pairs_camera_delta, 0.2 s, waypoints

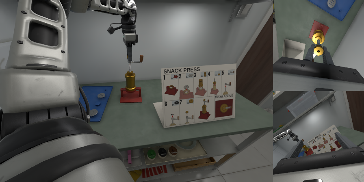R 361 -20 52, 5 -53 85, 95 29 12, 110. L -39 -186 545, 0 81 59, -21 -58 79, 27. Base. Head 50 36. Camera 1232, 0 -81 -59

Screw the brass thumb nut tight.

R: position x=+0 y=+0 z=+0 | L: position x=+0 y=+0 z=+0 rotation rx=+0.0 ry=+9.7 rz=+7.0 grip=-7 | head pan=-0.1 tilt=+0.0
